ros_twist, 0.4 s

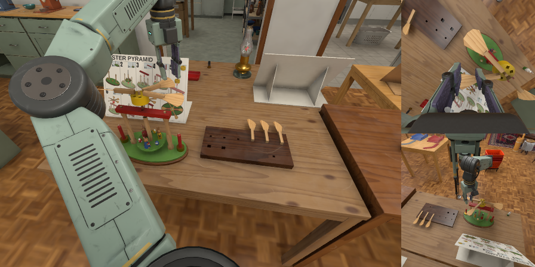R 804 34 328, 1 0 -100, -45 89 0, 30. Base. Camera 238 -8 592, 72 -7 -69, -10 -99 0

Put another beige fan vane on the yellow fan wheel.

twist: {linear: {x: -0.001, y: -0.114, z: -0.048}, angular: {x: 0.01, y: -0.10, z: -1.73}}
gripper: {position: 0.030}
cmd_vel: {linear: {x: 0.000, y: 0.000}, angular: {z: 0.000}}
